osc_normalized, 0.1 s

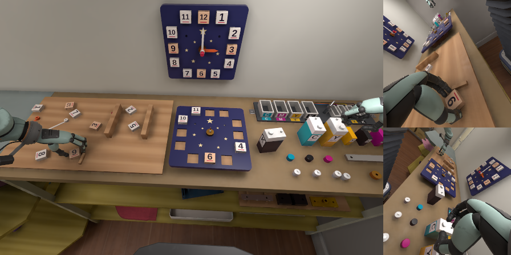R 467 -412 154, 0 0 -100, 41 91 0, 13, tips 14 22 91, 15 57 91, 5 37 62. L 430 406 24, 0 0 -100, -44 90 0, 37, tips 13 -15 105, 18 -65 105, 3 -65 105. Base. Head 3 44. Camera 150 4 540, 61 4 -79, 5 -100 -1

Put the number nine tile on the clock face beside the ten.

[0.000, 0.000, 0.000, 0.000, 0.000, 0.000, 0.68, 0.000, 0.000, 0.000, 0.000, 0.000, 0.000, 0.000, 0.000, 0.000, 0.000, 0.000, 0.000, 0.000, 0.000, 0.000, 0.21, 0.000, -0.016, 0.000, 0.000, 0.013, 0.000, 0.000, 0.021, 0.000, 0.000, 0.000, 0.000, 0.000, 0.000]
